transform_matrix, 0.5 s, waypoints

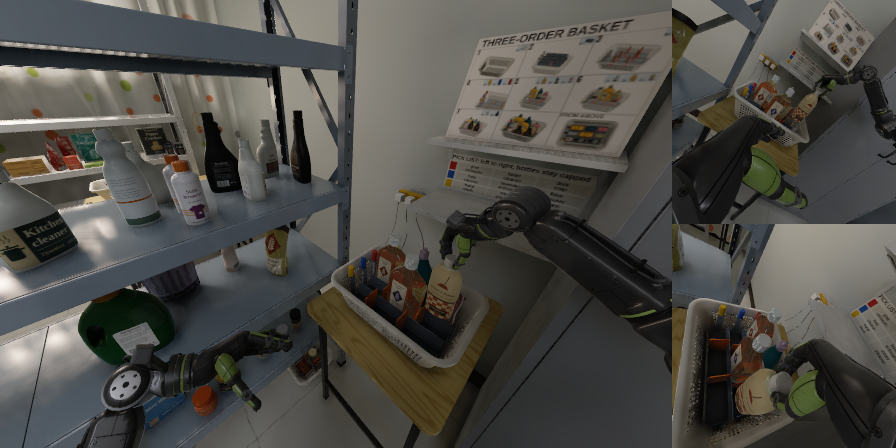R 531 -365 1065, 0 0 -100, 100 -4 0, 25, tips 15 26 124, 24 65 125, 6 66 126, -10 43 56, -22 42 51. L 356 80 985, -41 -87 -27, -90 43 -4, 94, tips 15 8 124, 20 -99 126, 4 -102 125, -12 -103 122, -28 -102 104. Base. Head -7 30. Camera 113 -13 1435, 86 -10 -50, -12 -99 0
right matrix: 0.036 0.999 -0.003 0.531 0.999 -0.036 0.002 -0.365 0.002 -0.003 -1.000 1.065; gripper: 0.025; thumb: 0.015 0.026 0.124; index: 0.024 0.065 0.125; middle: 0.006 0.066 0.126; ring: -0.010 0.043 0.056; little: -0.022 0.042 0.051
left matrix: -0.152 -0.900 -0.410 0.356 -0.222 0.435 -0.873 0.080 0.963 -0.042 -0.266 0.985; gripper: 0.094; thumb: 0.015 0.008 0.124; index: 0.020 -0.099 0.126; middle: 0.004 -0.102 0.125; ring: -0.012 -0.103 0.122; little: -0.028 -0.102 0.104
base: 0.000 0.000 0.000
head: -0.121 0.520

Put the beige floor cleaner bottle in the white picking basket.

right matrix: 0.077 0.997 0.005 0.547 0.997 -0.076 -0.005 -0.393 -0.005 0.006 -1.000 1.044; gripper: 0.010; thumb: 0.016 0.045 0.118; index: 0.023 0.057 0.123; middle: 0.006 0.055 0.122; ring: -0.011 0.044 0.055; little: -0.021 0.041 0.051
left matrix: -0.152 -0.899 -0.410 0.356 -0.220 0.435 -0.873 0.080 0.964 -0.042 -0.264 0.985; thumb: 0.015 0.009 0.124; index: 0.020 -0.102 0.126; middle: 0.004 -0.103 0.125; little: -0.028 -0.101 0.104
